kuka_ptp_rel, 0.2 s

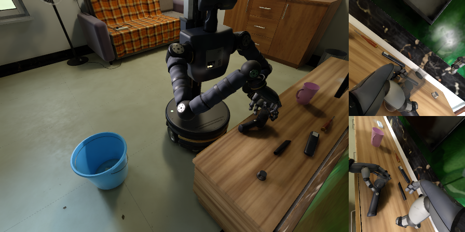R joints 63 20 -41 106 62 -95 10, 515 -19 662, 0 0 -100, 59 81 0, 75, tips 15 2 125, 24 92 125, 6 92 125, -10 40 66, -21 39 60. L joints 18 48 -61 131 -37 -61 159, 480 100 542, 65 -72 -26, -74 -67 -2, 78, tips 15 0 124, 21 -93 126, 4 -93 125, -13 -94 122, -27 -95 107. Torso joints 289. Base. Camera 858 -634 1171, -66 32 -68, 46 89 -2

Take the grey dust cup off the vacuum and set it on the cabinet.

R: PTP_REL {A1 0.99, A2 -5.25, A3 -3.64, A4 -0.07, A5 -4.08, A6 -0.39, A7 5.48}
R: GRIP(75.0)
L: PTP_REL {A1 0.67, A2 2.67, A3 1.40, A4 0.12, A5 7.15, A6 4.80, A7 -5.08}
SET_torso({t1 1.0})
